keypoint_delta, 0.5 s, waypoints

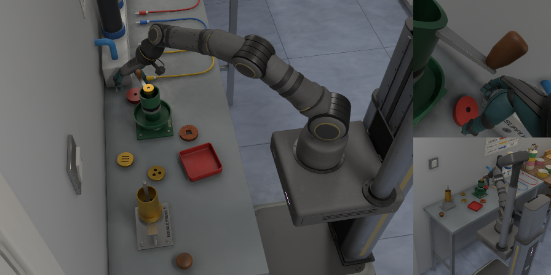R -242 1070 1041, 0 100 0, -100 0 -5, 70, tips 13 -2 105, 18 81 105, 3 81 105. Base. Camera 1118, -1 79 62, 100 1 0

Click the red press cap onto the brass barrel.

R502534499487500500512500501t500508500i500492500m500491500 B500500500
